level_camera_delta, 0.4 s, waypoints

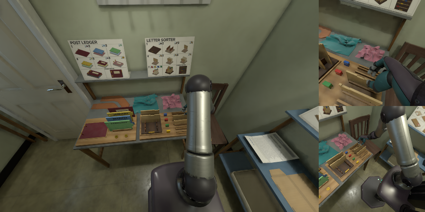R 218 723 570, -41 91 -1, -11 -4 99, 16, tips 15 31 125, 24 62 126, 6 63 126, -10 40 66, -21 39 59. Base. Camera 867, 0 75 67, 100 0 0

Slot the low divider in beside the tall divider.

R499537500501501499499t500500500i500500500m500500500r500500500l500500500
